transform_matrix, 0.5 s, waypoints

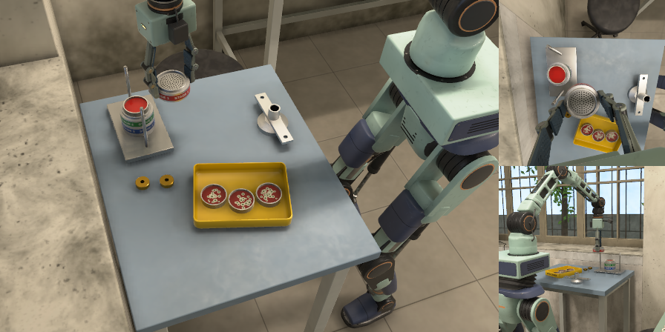R 578 -127 175, 0 0 -100, -95 -31 0, 72. Base. Camera 733 699 929, -24 -58 -78, -95 32 5
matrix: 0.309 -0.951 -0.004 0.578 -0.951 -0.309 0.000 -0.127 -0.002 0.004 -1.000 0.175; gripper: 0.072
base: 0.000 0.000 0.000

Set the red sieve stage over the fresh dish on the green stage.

matrix: 0.313 -0.950 0.008 0.653 -0.950 -0.313 0.001 -0.171 0.002 -0.008 -1.000 0.158; gripper: 0.064
